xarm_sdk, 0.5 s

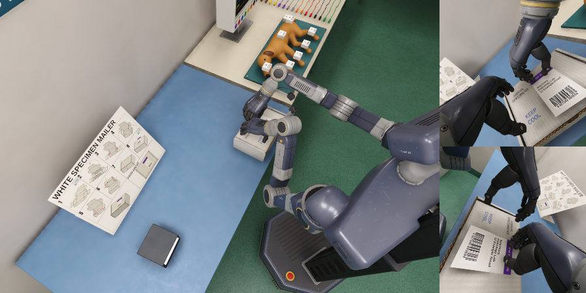R 571 61 897, 0 1 -100, -18 98 1, 21, tips 18 30 123, 21 66 125, 4 68 125, -13 70 121, -28 72 109. L 489 122 923, 4 2 -100, -93 -36 -5, 75, tips 15 -2 125, 21 -92 126, 4 -92 126, -13 -93 121, -28 -94 108. Base. Camera 44 566 1923, 42 -25 -88, -51 -86 0
right.set_servo_cartesian([571.2, 60.9, 896.9, 179.5, 0.3, -169.6])
right.set_gripper_position(190)
right.move_thumb(18.1, 30.3, 123.4)
right.move_index(21.2, 65.5, 124.6)
right.move_middle(4.2, 68.0, 124.7)
right.move_ring(-12.6, 70.1, 121.4)
right.move_little(-27.8, 71.5, 109.2)
left.set_servo_cartesian([489.1, 122.2, 922.5, -177.4, 0.1, -68.6])
left.set_gripper_position(667)
left.move_thumb(14.7, -1.6, 124.6)
left.move_index(20.6, -91.8, 125.5)
left.move_middle(4.3, -91.9, 125.8)
left.move_ring(-12.7, -92.7, 121.5)
left.move_little(-27.6, -93.9, 107.5)
base.move(0.0, 0.0, 0.0)

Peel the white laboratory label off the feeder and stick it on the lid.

right.set_servo_cartesian([570.6, 58.6, 892.8, 180.0, 0.2, -169.6])
right.set_gripper_position(250)
right.move_thumb(15.0, 25.9, 124.7)
right.move_index(21.3, 68.7, 125.5)
right.move_middle(4.2, 69.1, 125.1)
right.move_little(-27.8, 72.0, 109.2)
left.set_servo_cartesian([492.3, 127.1, 888.0, -180.1, -0.1, -69.4])
left.set_gripper_position(666)
left.move_thumb(14.8, -1.6, 124.6)
left.move_index(20.5, -92.0, 125.5)
left.move_middle(4.4, -92.1, 125.8)
left.move_ring(-12.7, -92.5, 121.8)
left.move_little(-27.6, -93.2, 107.6)
base.move(0.1, -0.1, 0.0)
